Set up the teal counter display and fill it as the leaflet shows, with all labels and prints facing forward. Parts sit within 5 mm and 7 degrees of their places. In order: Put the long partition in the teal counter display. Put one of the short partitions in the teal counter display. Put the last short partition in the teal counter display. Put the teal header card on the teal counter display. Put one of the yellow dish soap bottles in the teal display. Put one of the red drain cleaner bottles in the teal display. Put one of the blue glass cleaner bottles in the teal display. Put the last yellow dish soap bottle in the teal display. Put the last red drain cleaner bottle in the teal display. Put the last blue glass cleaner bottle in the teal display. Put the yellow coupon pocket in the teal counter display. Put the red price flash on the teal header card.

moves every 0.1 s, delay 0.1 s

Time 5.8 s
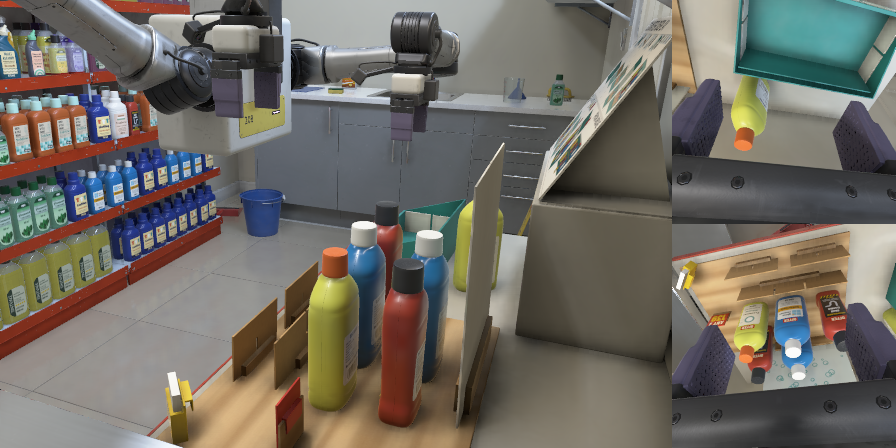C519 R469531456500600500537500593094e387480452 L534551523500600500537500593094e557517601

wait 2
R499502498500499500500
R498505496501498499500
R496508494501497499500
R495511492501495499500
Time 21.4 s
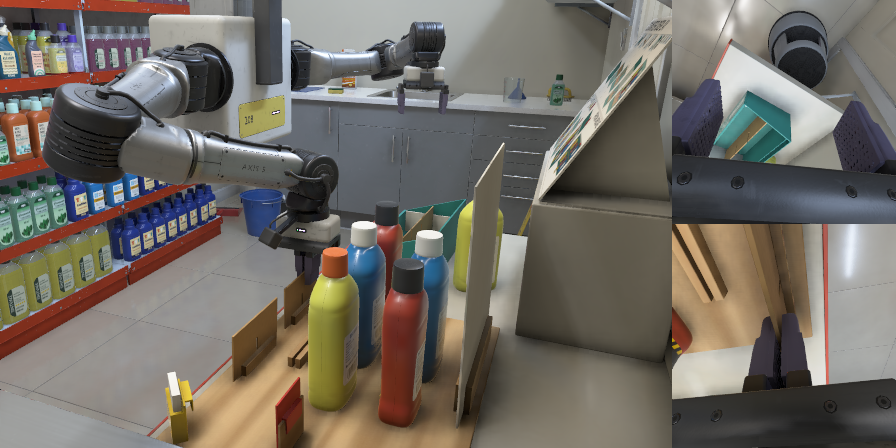C519 R489604474500600499407500537002e423535430 L554554622500600500600500505094e536527699

R502483502500499500500
R508480510500494500500
R515479521500488499500e525494500
R522478532500481500500e541492501
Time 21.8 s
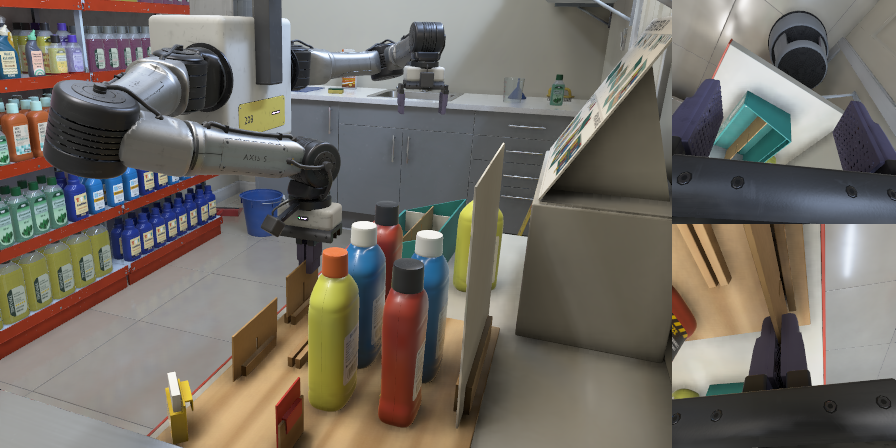C519 R491597477500600499405500531002e428533430 L554554622500600500600500505094e536527699

R527476539500477500500
R529475542500476500500
R529474543501475500500
R529475544501474500500
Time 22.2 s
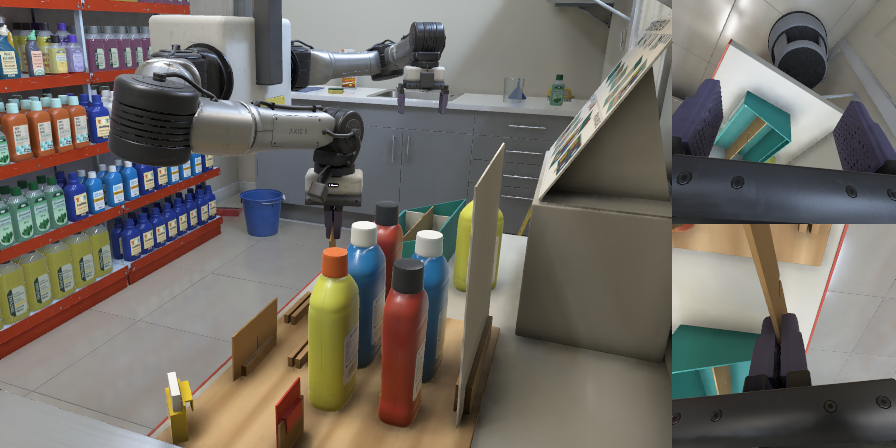C519 R502586494500600499400500497002e452529434 L554553622500600500600500505094e536527699

R530477544500475500500
R531482545500474500500e558487528
R532488546500473500500
R532495547501472500500
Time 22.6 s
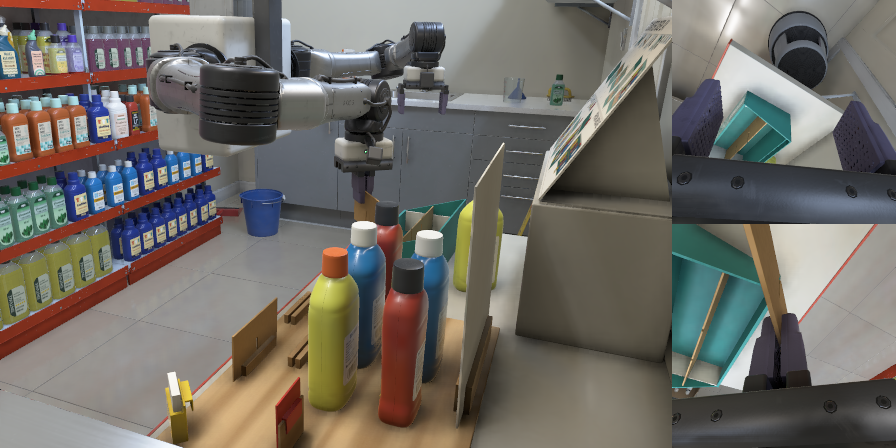C519 R516577513500600499409500459002e477524445 L554554622500600500600500505094e536527699

R532499548501472500500
R532502548500472500500
R532504547500473499500e541500542
R530506544501475499500
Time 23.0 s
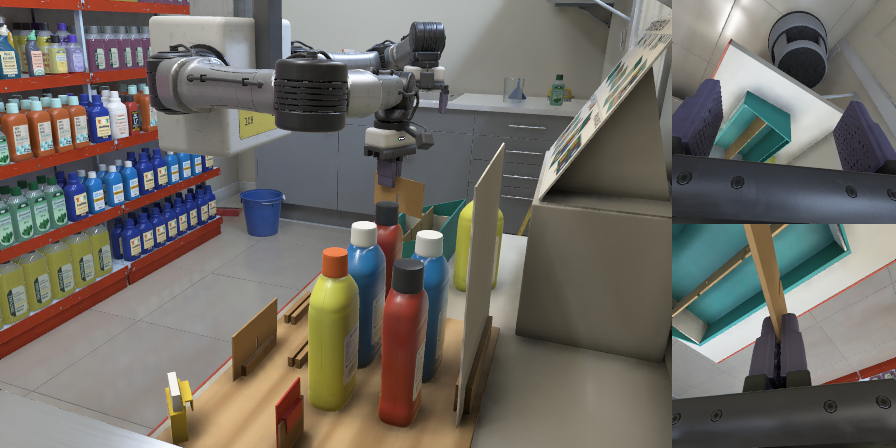C519 R530577534499600499434499425002e497525463 L554553622500600500600500505094e536527699

R526508538501478500500
R518510526500484500500
R511511515500491499500
R505508505
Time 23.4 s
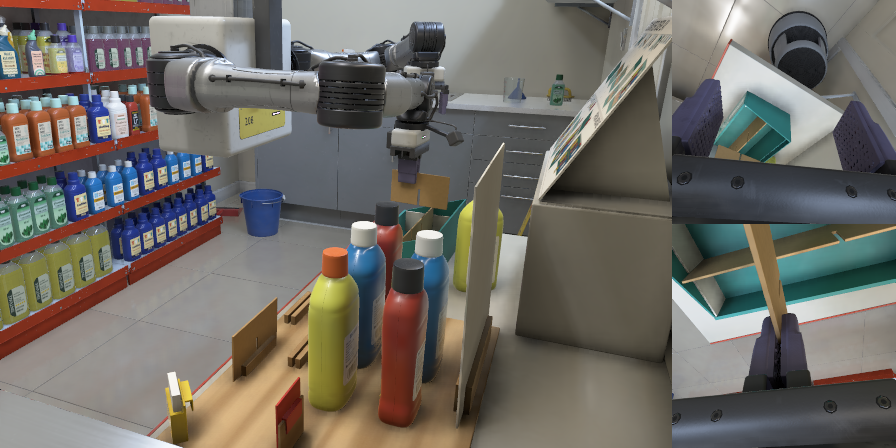C519 R539580549499600500458499409002e506527475 L554553622500600500600500505094e536527699

hold
R500501500500500500500
hold
hold
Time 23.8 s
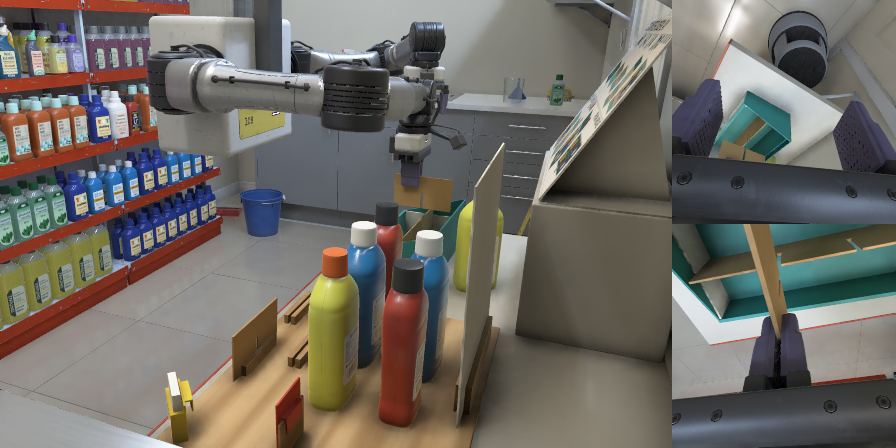C519 R540582549500600500460500408002e506528476 L554554622500600500600500505094e536527699

R500502499
R500504499
R501505500500500499500
R501505500
